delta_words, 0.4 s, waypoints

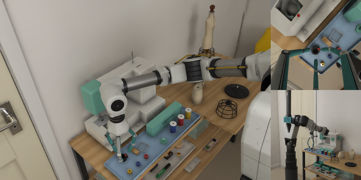R -106 808 650, 0 100 0, 86 0 -52, 48, tips 0 -30 199, 26 15 200, -26 15 200. Base. Camera 1592, -4 59 80, 100 6 0

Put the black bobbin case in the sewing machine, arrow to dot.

R right 1 down 19 away 4 ccw 1 close 1t500500501i500500500m500500500 B500500500
